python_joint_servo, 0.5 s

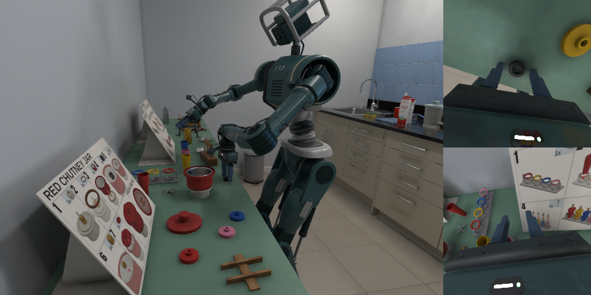R joints 50 64 -67 121 21 -52 -116, 533 -242 205, 81 13 -57, 14 -99 -1, 36. L joints 53 23 -90 105 53 -85 -85, 333 34 19, 0 -1 -100, 19 -98 1, 56. Torso joints 444. Base. Camera 557 1110 463, -18 -95 -27, -98 18 0
right.servo_j([0.881, 1.114, -1.178, 2.104, 0.374, -0.913, -2.017])
right.gripper.move(0.036)
left.servo_j([0.918, 0.397, -1.562, 1.836, 0.921, -1.491, -1.490])
left.gripper.move(0.056)
torso.move(0.444)
base.move(0.000, 0.000, 0.000)

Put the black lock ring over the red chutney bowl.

left.servo_j([0.914, 0.397, -1.562, 1.820, 0.927, -1.481, -1.503])
left.gripper.move(0.020)
